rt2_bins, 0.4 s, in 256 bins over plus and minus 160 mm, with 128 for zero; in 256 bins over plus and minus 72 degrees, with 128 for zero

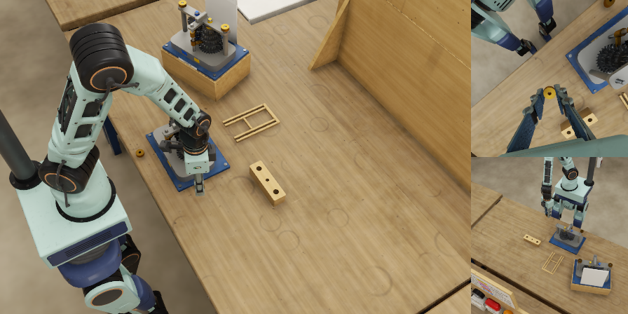R 321 -47 151, -1 -1 -100, 39 92 -2, 26. Base. Camera 46 -723 1301, 29 50 -81, 87 -50 0

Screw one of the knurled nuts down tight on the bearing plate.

0 153 183 162 129 128 179 254 128 128 128
